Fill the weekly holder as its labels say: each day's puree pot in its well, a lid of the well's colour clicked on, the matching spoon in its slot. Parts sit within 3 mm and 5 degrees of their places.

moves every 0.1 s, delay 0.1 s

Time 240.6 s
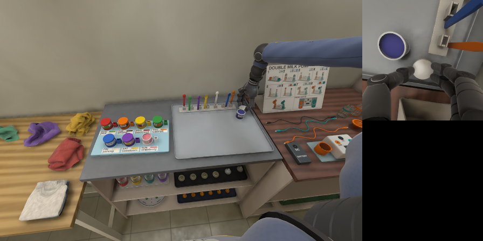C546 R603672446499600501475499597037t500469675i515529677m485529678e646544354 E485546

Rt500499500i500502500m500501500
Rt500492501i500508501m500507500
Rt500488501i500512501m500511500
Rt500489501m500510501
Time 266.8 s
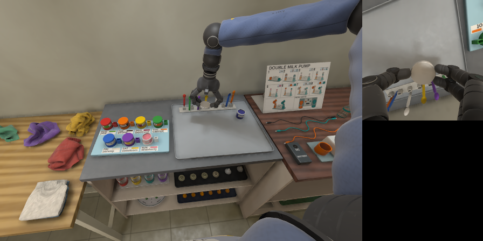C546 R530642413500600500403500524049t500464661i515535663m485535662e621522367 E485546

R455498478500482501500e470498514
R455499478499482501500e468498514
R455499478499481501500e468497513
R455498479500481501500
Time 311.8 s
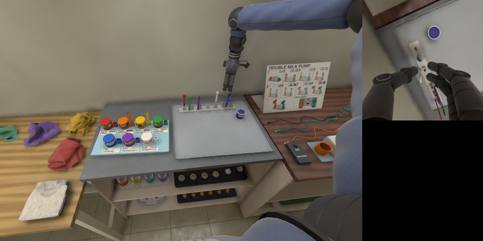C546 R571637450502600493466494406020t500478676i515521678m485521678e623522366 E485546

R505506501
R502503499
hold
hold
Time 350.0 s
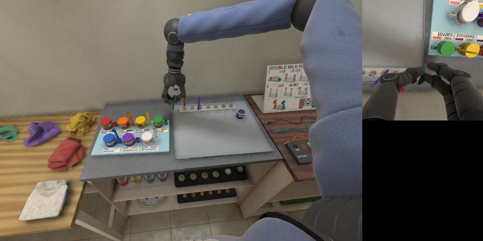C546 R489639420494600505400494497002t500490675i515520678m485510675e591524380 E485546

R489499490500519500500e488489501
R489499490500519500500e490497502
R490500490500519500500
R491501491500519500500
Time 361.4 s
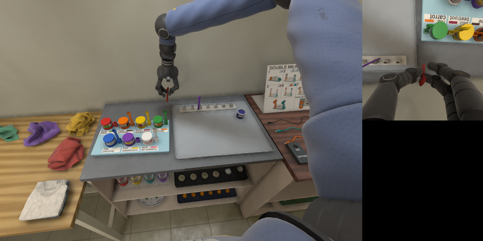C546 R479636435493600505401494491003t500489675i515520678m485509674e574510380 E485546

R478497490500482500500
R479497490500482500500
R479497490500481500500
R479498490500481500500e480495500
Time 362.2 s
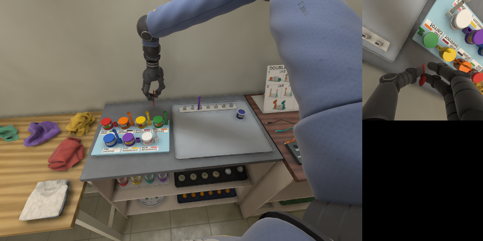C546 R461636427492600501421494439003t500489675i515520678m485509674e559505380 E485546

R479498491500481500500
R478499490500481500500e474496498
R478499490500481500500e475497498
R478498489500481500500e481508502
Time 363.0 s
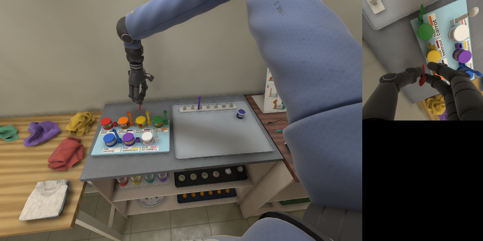C546 R443636419493600496467494406003t500489675i515520678m485509674e542504379 E485546

R478498489500481500500
R479499490500481500500
R479500490500481500500
R478500490501481500500
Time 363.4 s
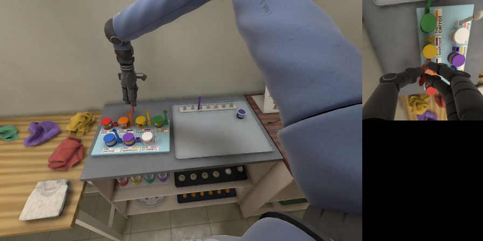C546 R434636415495600494496494400003t500489675i515520678m485509674e532502377 E485546

R478500489500481500500e475504496
R479499490500481500500e478510499
R478500491500481500500
R478501490500481500500
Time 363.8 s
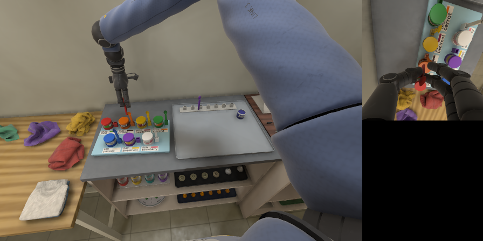C546 R425636411497600493525494403003t500489675i515520678m485509674e522503375 E485546

R478500489501481500500
R478500489501481500500
R478501489500482500500e475507493
R479502490500482500500e477512496
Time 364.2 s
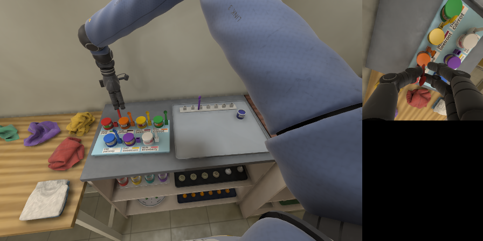C546 R416637407499600492552494415003t500489675i515520678m485509674e510502371 E485546

R480504490500482500500e477511495
R480506491501486501500
R483510491501491500500e481515497
R490510495e489519502
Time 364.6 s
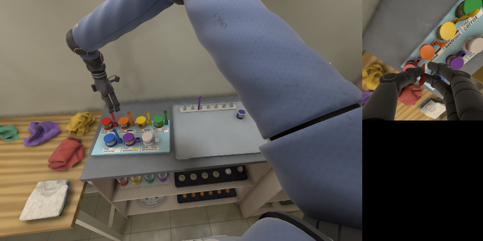C546 R408640404501600492570494429003t500489675i515520678m485509674e502505368 E485546

R496509497500499500500e496519505
hold
R500500499
hold
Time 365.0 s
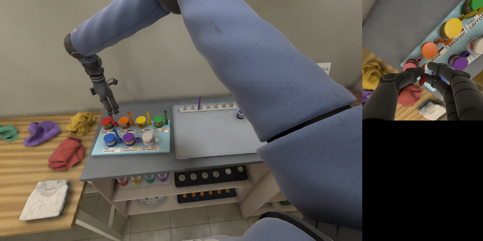C546 R406643403501600492571494430003t500489675i515520678m485509674e500511369 E485546

hold
hold
R500500499
hold
hold
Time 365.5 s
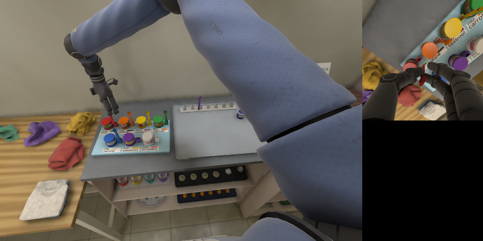C546 R406643403501600492571494430003t500489675i515520678m485509674e500511369 E485546

hold
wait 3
R499500501504500501500
R499501503508501501500
R500502503509501501500
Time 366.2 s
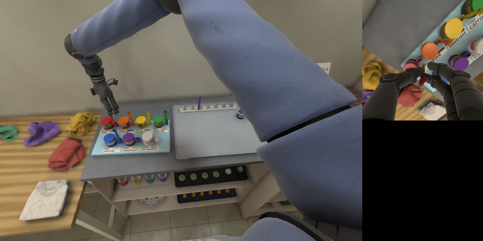C546 R406644404500600494571496430003t500489675i515520678m485509674e500510369 E485546

R499503503509501501500
R499505502506501501500
R499506500
R500506499
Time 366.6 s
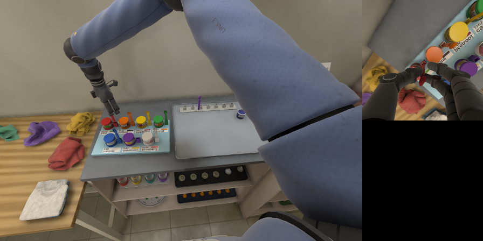C546 R406646406499600506570505429003t500489675i515520678m485509674e501510370 E485546

R500506499
R500508498500503500500
R500510498500506500500
R500512498500509500500
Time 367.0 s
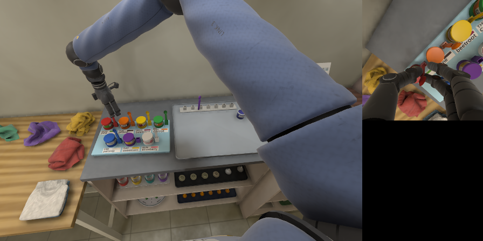C546 R406649406499600506569505428003t500489675i515520678m485509674e501512370 E485546

R500511498500510500500
R500508498500508500500
R499504499500506500500
hold
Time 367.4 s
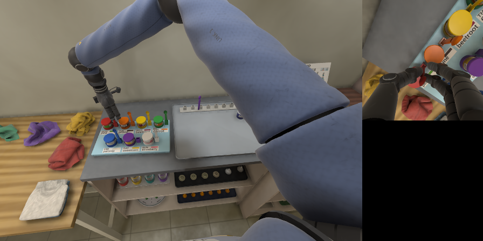C546 R406654405500600506559505419003t500489675i515520678m485509674e501517372 E485546

hold
R500499498
hold
R500499499t500502499m500497499
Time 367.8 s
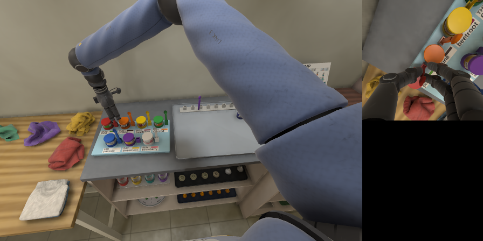C546 R406655405500600506557505418003t500489675i515520678m485509674e500518372 E485546

Rt500501500m500499500
Rt500499500i500501500m500501500
Rt500498500i500503500m500502500
Rt500496500i500504500m500503500
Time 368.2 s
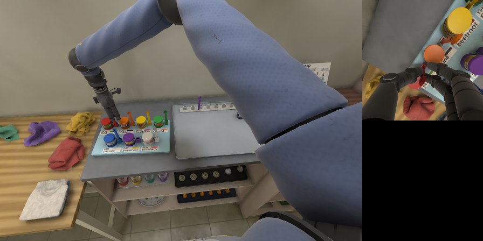C546 R406655406500600506557505418004t500489676i515520678m485510675e500518372 E485546

Rt500496500m500504500
Rt500494500i500499500m500504501
Rt500494500i500497500m500505502
Rt500495501m500505503
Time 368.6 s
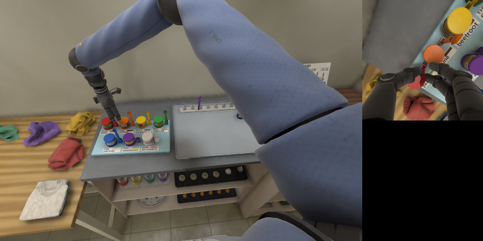C546 R406655406500600506557505418012t500484676i515524678m485514675e500518372 E485546

Rt500496501m500505502
hold
hold
hold
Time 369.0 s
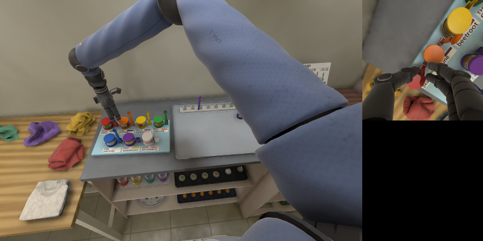C546 R406655406500600506557505418019t500479676i515521678m485519677e500518372 E485546

hold
R499489499
R500478499
R500467499500501500500
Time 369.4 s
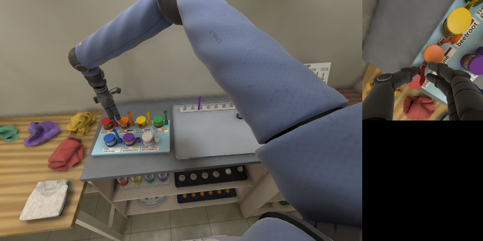C546 R406653405500600506557505418019t500478677i515521677m485520678e501517371 E485546

R501461499500502500500e503478494
R510467502500508500500
R521476504499515500500
R528486507498518500500
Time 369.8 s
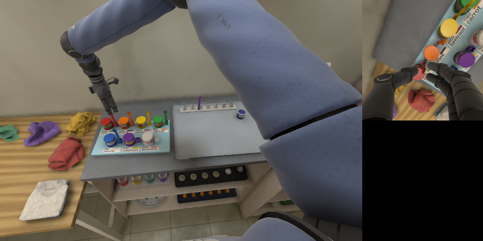C546 R408639406500600506552506415019t500478677i515521677m485520678e505507370 E485546

R530491508498518500500
R531494508499517500500
R531494508499517500500
R531495507499518500500
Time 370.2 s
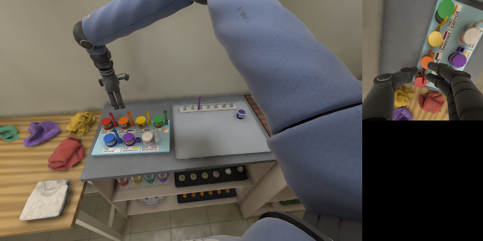C546 R420635410500600505528504404019t500478677i515521677m485520678e517506374 E485546

R531496508499518500500e525503507
R531497508499518500500
R531497508499518500500
R532498507498517500500
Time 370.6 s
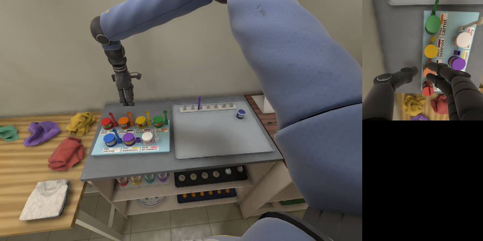C546 R434633414501600503501503400019t500478677i515521677m485520678e531506378 E485546

R531498508499517500500
R532498509499518500500
R531498508499518501500e528505504
R532498507499518501500
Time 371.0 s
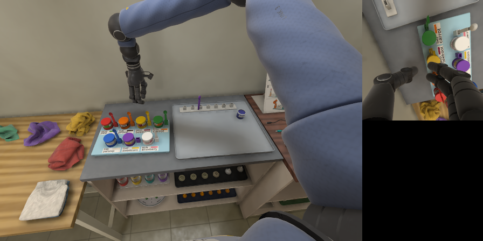C546 R448633418500600501474501403019t500478677i515521677m485520678e544509380 E485546

R531498507500517500500
R531499508500517500500
R531499508499518501500
R532499508499518501500
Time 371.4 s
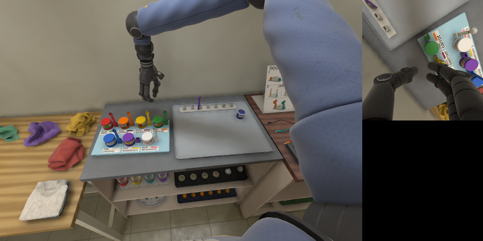C546 R462633422499600501450500414019t500478677i515521677m485520678e558510382 E485546

R532499508500518501500e528507500
R531499507500517500500e526506499
R531498507500517500500e527506498
R531499507500518501500e528508498
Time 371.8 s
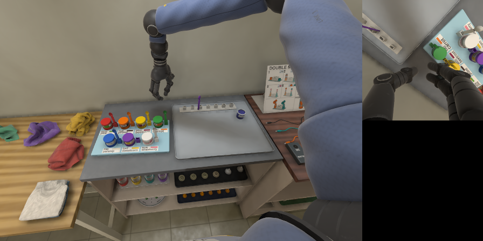C546 R476633426498600500428499430019t500478677i515521677m485520678e572513381 E485546

R533499508500518501500e530508497
R532499508500517501500e527509497
R531499508500518501500e527508496
R530500507500518501500
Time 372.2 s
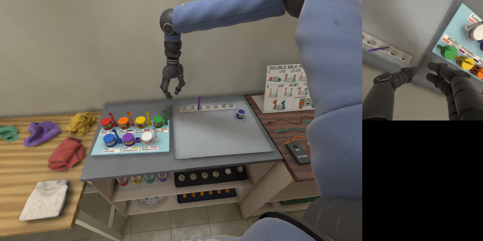C546 R490633430496600501412497452019t500478677i515521677m485520678e585515380 E485546

R531500507500517501500
R532500508501517500500
R531500508501518500500
R531501507500518501500e524507493
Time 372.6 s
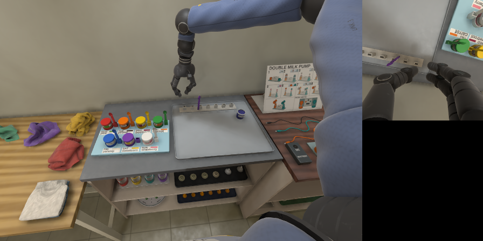C546 R504634434495600503403496477019t500478677i515521677m485520678e597518377 E485546

R531502507500517501500
R531503507501517500500
R530505507501517500500
R526507506501515500500
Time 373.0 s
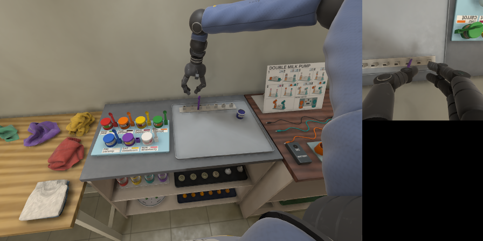C546 R517635438495600504400495504019t500478677i515521677m485520678e608521374 E485546

R520508504501512500500
R513508502
R506507501e502504500
R502503500500500500500
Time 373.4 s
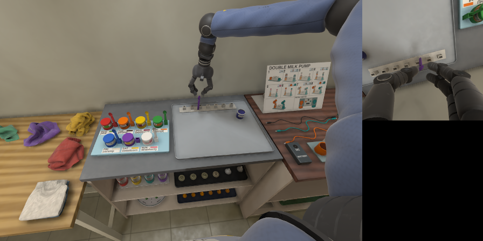C546 R526639440495600506402494521019t500478677i515521677m485520678e614525372 E485546

hold
R499498498
hold
hold
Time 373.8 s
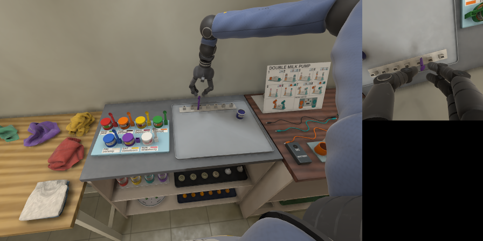C546 R527640441495600506402494521019t500478677i515521677m485520678e614525372 E485546

hold
R499498499
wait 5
R498503499500503500500
R498510499501505500500
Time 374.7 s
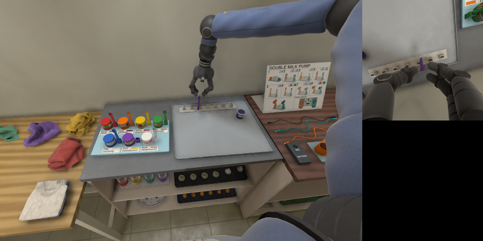C546 R527640441495600506402494521019t500478677i515521677m485520678e614525372 E485546

R498522499
R499531498500501500500
R500531499e496517505
R499524499
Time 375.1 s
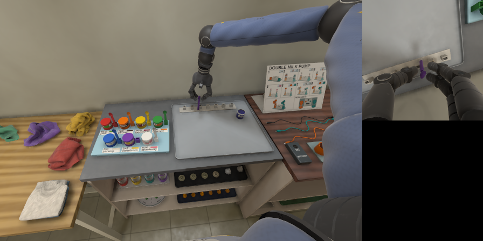C546 R527651441496600506403494525019t500478677i515521677m485520678e613530373 E485546

R499512498
hold
hold
hold
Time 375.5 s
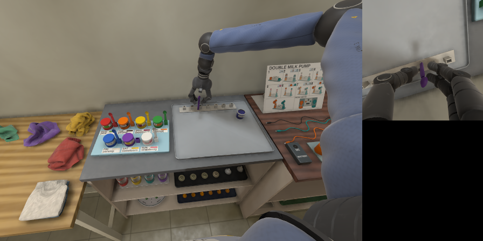C546 R527656441495600506403494525019t500478677i515521677m485520678e613533374 E485546

R499499499t500502501m500498501
Rt500504499m500495498
Rt500505499
Rt500505498m500495498
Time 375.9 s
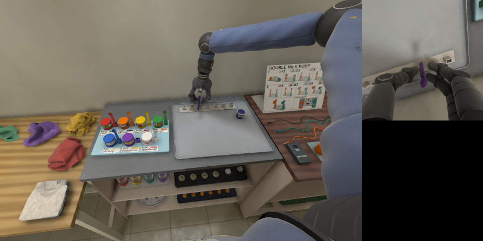C546 R527657441495600506403494525015t500481676i515521677m485517677e613534374 E485546

Rt500504499m500496498
Rt500504499m500496499
Rt500504500m500496499
Rt500504499
